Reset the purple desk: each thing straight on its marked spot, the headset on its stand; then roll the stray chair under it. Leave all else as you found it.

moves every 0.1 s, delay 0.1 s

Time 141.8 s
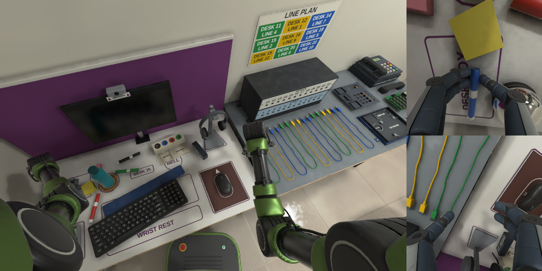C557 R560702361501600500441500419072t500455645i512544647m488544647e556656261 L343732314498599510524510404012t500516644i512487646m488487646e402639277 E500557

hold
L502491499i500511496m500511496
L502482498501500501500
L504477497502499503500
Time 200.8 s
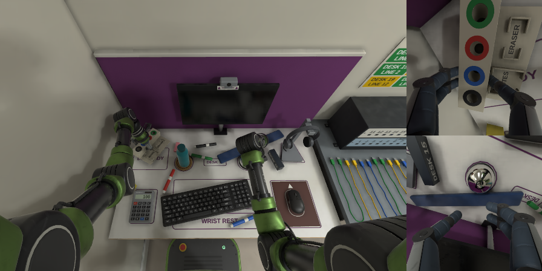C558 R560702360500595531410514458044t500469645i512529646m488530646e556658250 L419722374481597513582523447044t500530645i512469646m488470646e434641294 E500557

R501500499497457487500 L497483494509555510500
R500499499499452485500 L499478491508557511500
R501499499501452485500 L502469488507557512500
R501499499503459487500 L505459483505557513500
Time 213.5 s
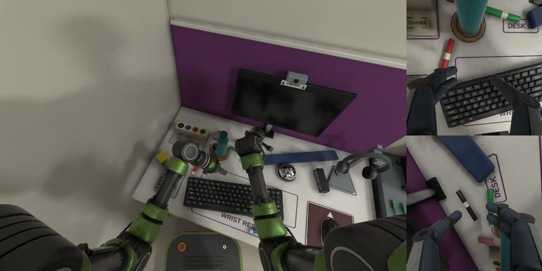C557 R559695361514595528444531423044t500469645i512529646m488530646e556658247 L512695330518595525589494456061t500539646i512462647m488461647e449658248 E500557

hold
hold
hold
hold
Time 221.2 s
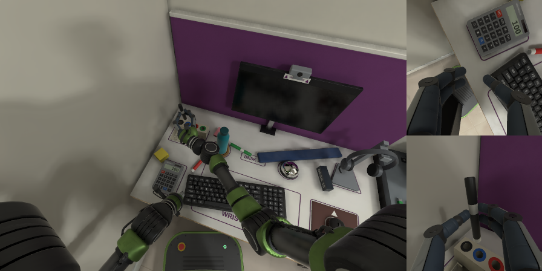C557 R476674391477493597597491522012t500485645i512513646m488514646e545654267 L470694292484595527575494565030t500525645i512477646m488477647e411639199 E500557

R492520511497501503500
R497515504
R499509501
hold
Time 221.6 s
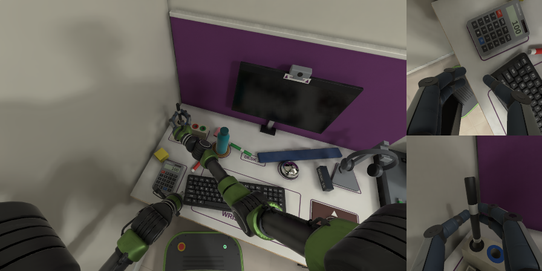C557 R471682397480500598598500520012t500485645i512513646m488514646e539650276 L470694292484595527575494565030t500525645i512477646m488477647e411639199 E500557

hold
hold
hold
hold
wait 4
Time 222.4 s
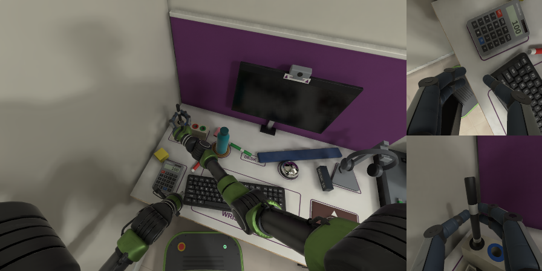C557 R471684397480500598598500520012t500485645i512513646m488514646e538650277 L470694292484595527575494565030t500525645i512477646m488477647e411639199 E500557

R501500498499500501500
R501502498
R501504498
R500506499
R500506499
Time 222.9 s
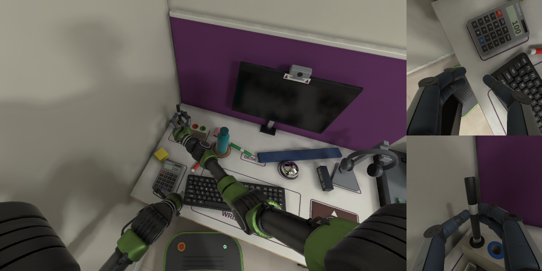C557 R471685397480501598598501520012t500485645i512513646m488514646e538650277 L470694292484595527575494565030t500525645i512477646m488477647e411639199 E500557

R500506499
R501504499
Rm500488495
hold
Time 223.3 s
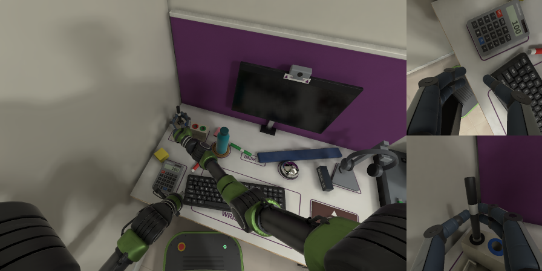C557 R471687397480500598598501520012t500485645i512513646m488514646e537649278 L470694292484595527575494565030t500525645i512477646m488477647e411639199 E500557

hold
R501506499
R500512499
R500517499
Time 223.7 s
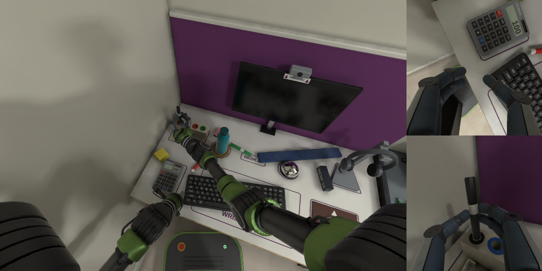C557 R471688397480500598598501520012t500485645i512513646m488514646e537649278 L470694292484595527575494565030t500524645i512477646m488477647e411639199 E500557

R500517500
R500513500
R501510499
hold
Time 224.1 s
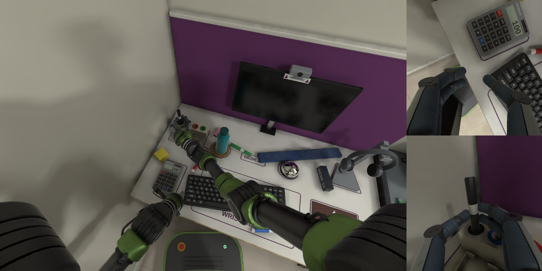C557 R471694397480500598598501520012t500485645i512513646m488514646e535646282 L470694292484595527575494565030t500525645i512477646m488477647e411639199 E500557

hold
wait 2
Rt500507498i500494498m500494498 Lt500506500i500493500m500493500
R501500499t500499500i500499500m500499500
Rt500499500i500501500m500502500 Lt500505500
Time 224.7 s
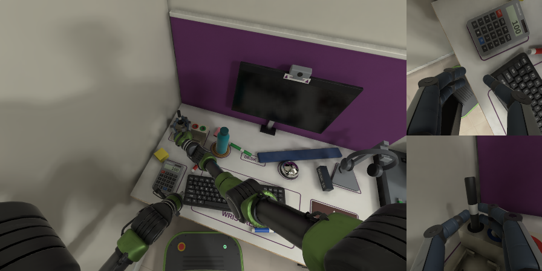C557 R471695397480500598598501520012t500484645i512514647m488514646e534646284 L470694292484595527575494565036t500527645i512474647m488474647e411639199 E500557

R501500497t500498500i500503500m500503500
R502499491t500497500i500504500m500504500
R504498484t500492500i500509500m500508500
R510491477501501500500t500484500i500516500m500515500
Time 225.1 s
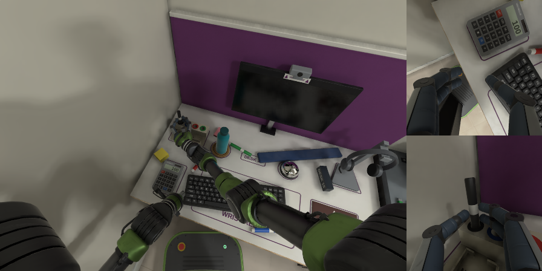C557 R471695396480500598598501520018t500482645i512516647m488517647e535646283 L470694292484595527575494565043t500531645i512470646m488470647e411639199 E500557

R519479473502502501500t500478500i500522500m500522500
R531462474504505502500t500475500i500526500m500526500
R541446477507507504500t500473500i500527500m500528500
R547435481509509505500t500473500i500528500m500528500
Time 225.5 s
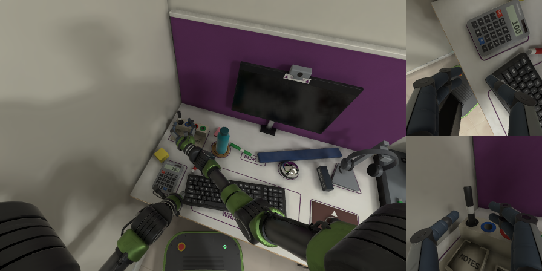C557 R476689388482499598598501518062t500459646i512538647m488538647e543653268 L470694292484595527575494565043t500531645i512470646m488470647e411639199 E500557

R550431484511510504500t500475500i500523500m500523500
R552431486511510504500
R553431487511510503500t500491499i500510499m500510499
R554432488510510502500
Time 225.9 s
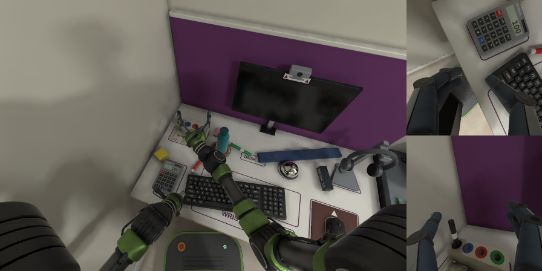C557 R495664382495487599600505506126t500427646i512570647m488570647e554658250 L470694292484595527575494565043t500531645i512470646m488470647e411639199 E500557

R555432488510510502500
R557434487510510501500
R558435486510510501500
R559438485510510500500
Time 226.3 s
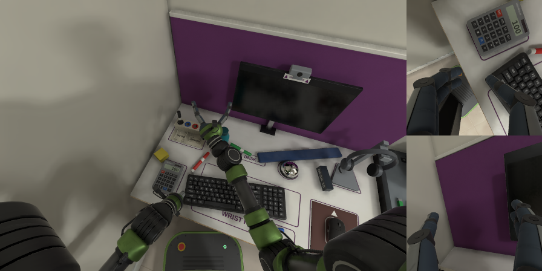C557 R512644379505477597600507497126t500425645i512574647m488574646e557658243 L470694292484595527575494565043t500531645i512470646m488470647e411639199 E500557

R560439484510510499500
R561442482510511498500
R563444481509511497500
R565448479509511497500
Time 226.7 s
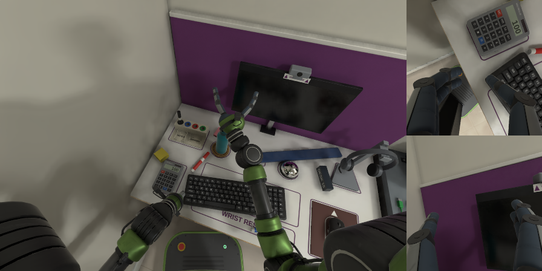C557 R536620372517465592599507484126t500425645i512574647m488574646e558658234 L470694292484595527575494565043t500531645i512470646m488470647e411639199 E500557

R567451477509511496500
R569456474508511495500
R571460472508512494500
R572466470507512494500
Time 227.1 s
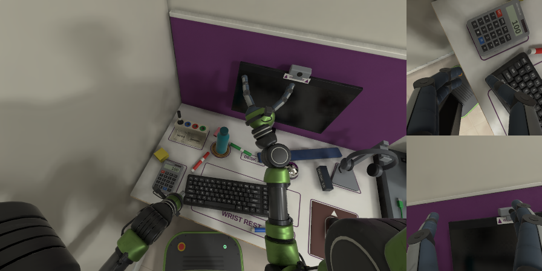C557 R556605366525456586597504474126t500425645i512574647m488574646e556657231 L470694292484595527575494565043t500531645i512470646m488470647e411639199 E500557

R574471467506512493500
R575477465504512493500
R576482463503511493500 L501500499500502500500
R576488461502511493500 L507501498499508500500
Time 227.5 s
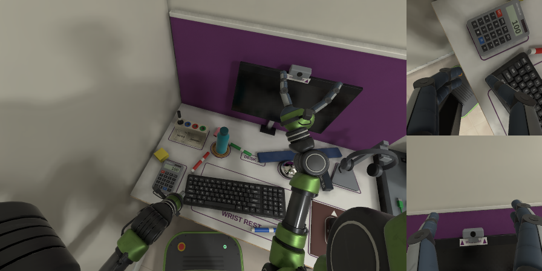C557 R582594355532448579592498461126t500425645i512574647m488574646e552657230 L470694292484595527575494565043t500531645i512470646m488470647e411639199 E500557

R576494460501511493500 L517502497497517500500
R575500458500511493500 L537502494495531500500
R575504457499510494500 L556503491493544500500
R575509456498510494500 L571503488492552501500
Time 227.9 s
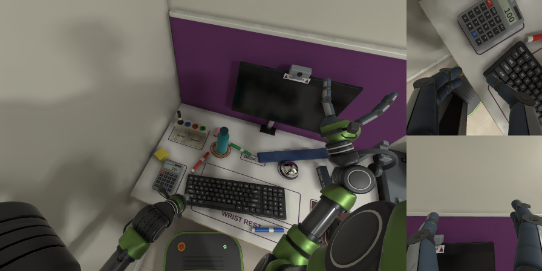C557 R608591341537444574586491450126t500425645i512574647m488574646e548657235 L475694292489596526586496551043t500531645i512470646m488470647e413641200 E500557

R574514455498509495500 L578503487491556502500
R572519455497509495500 L580503487492557503500
R571522454497508496500 L580503486492558504500
R570524453496508497500 L580502485493557506500
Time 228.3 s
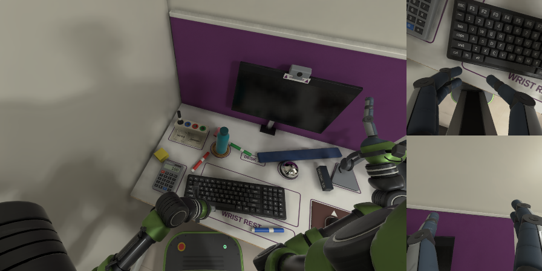C557 R636596324541444572579482441126t500425645i512574647m488574646e556658243 L504696287502598519598502482043t500531645i512470646m488470647e425654224 E500557

R569527453496508497500 L581501483494556507500
R567529452496507497500 L580499481496554507500
R566530452496507498500 L580497479497551507500
R564531452495507498500 L579494477498548507500
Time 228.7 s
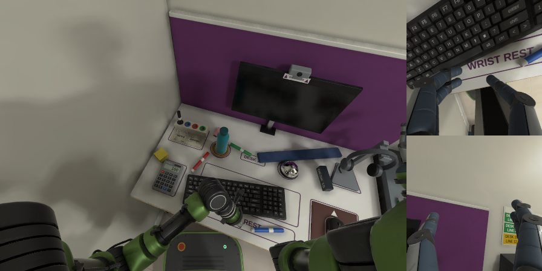C557 R657605309544445571574476436126t500425645i512574647m488574646e565658245 L528697282504599512572506431043t500531645i512470646m488470647e443658240 E500557

R563532452495507499500 L578493476499544507500
R562534452495507499500 L573495476500540506500
R561535452495507499500 L565499478501536505500
R560536452495506500500 L550507483501526503500
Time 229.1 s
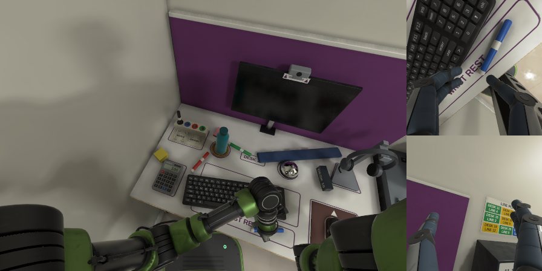C557 R680616293548448571568471433126t500425645i512574647m488574646e580655243 L554695274501600510525509403043t500531645i512470646m488470647e471654253 E500557

R558536453495506500500 L534514488501517502500
R555535455495505500500 L517518495
R549532460496505500500 L506518498
R538526468 L500512501
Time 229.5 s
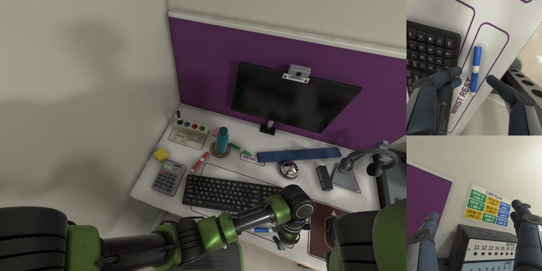C557 R700629277552451570563467430126t500425645i512574647m488574646e596648238 L569699270499599511499511401043t500531645i512470646m488470647e486647256 E500557

R526519478 L499506500500500499500
R514510487
R505504495 L499500500
hold
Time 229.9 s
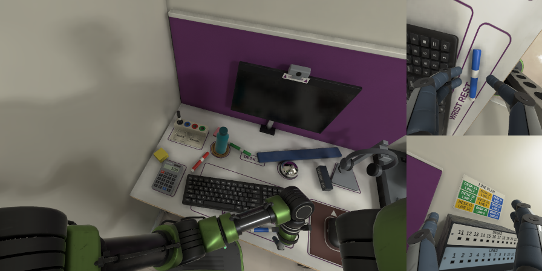C557 R712637268554453570561465429126t500425645i512574647m488574646e609641233 L569702270500599511499511401043t500531645i512470646m488470647e487647256 E500557

hold
hold
hold
hold
L499499500
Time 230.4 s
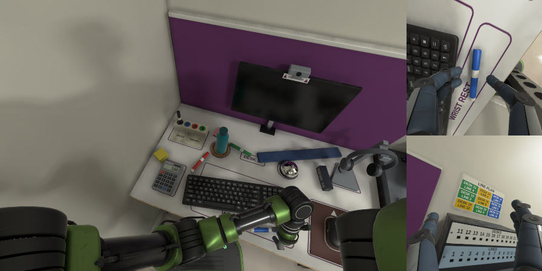C557 R712638268554453570561465429126t500425645i512574647m488574646e609641233 L569702270500599511499511401043t500531645i512470646m488470647e487647256 E500557

L498499500
hold
hold
hold
L499508500t500496500i500504500m500504500
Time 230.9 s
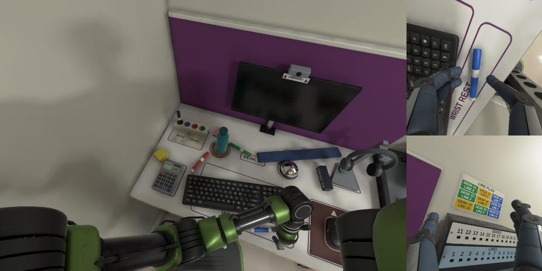C557 R712638268554453570561465429126t500425645i512574647m488574646e609641233 L569702271500599511499511401043t500531645i512470646m488470647e486647256 E500557

L499517501i500505500m500505500
L499521502t500496500i500505500m500505500
L500518502t500496500i500505500m500505500
L500511501t500496500i500505500m500505500
